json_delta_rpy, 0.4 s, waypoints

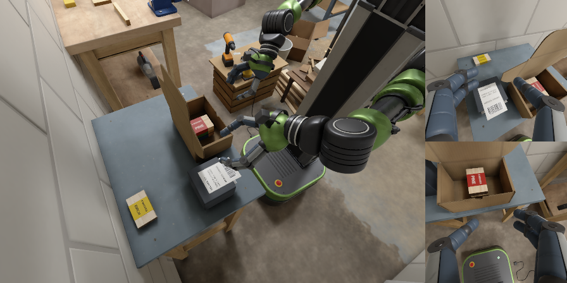R 412 -117 147, 62 -18 -77, -13 -98 12, 60, tips 0 -39 145, 12 38 147, -12 38 147. L 602 127 250, 74 -38 -55, -44 -90 3, 60, tips 0 39 145, 12 -38 147, -12 -38 147. Base. Camera 754 319 662, -26 -46 -85, -88 48 2

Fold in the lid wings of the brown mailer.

{"right": {"position": {"x": 6.2, "y": -2.2, "z": -3.2}, "rotation": {"roll": 0.0, "pitch": 0.4, "yaw": 0.0}, "thumb": {"thumb_x": 0.0, "thumb_y": -0.8, "thumb_z": 0.0}, "index": {"index_x": 0.0, "index_y": 0.3, "index_z": 0.0}, "middle": {"middle_x": 0.0, "middle_y": 0.3, "middle_z": 0.0}}, "left": {"position": {"x": 7.0, "y": -2.3, "z": -3.8}, "rotation": {"roll": 0.1, "pitch": 0.4, "yaw": 0.0}, "thumb": {"thumb_x": 0.0, "thumb_y": 0.3, "thumb_z": 0.0}, "index": {"index_x": 0.0, "index_y": 0.1, "index_z": 0.0}, "middle": {"middle_x": 0.0, "middle_y": -0.3, "middle_z": 0.0}}, "base": {"forward": 1.0, "left": -0.6, "turn_left": 0.0}}
